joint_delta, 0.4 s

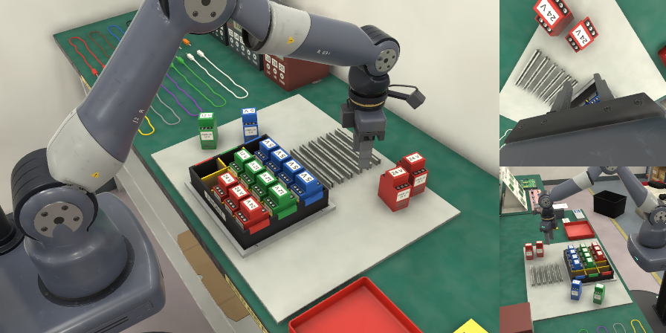R joints 7 50 65 0 66 21, 608 -63 130, -1 0 -100, -47 -89 0, 43. Torso joints 511. Base. Camera 81 -622 756, 34 68 -65, 86 -50 -7

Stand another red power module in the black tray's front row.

R539587341500570281500 B500500500
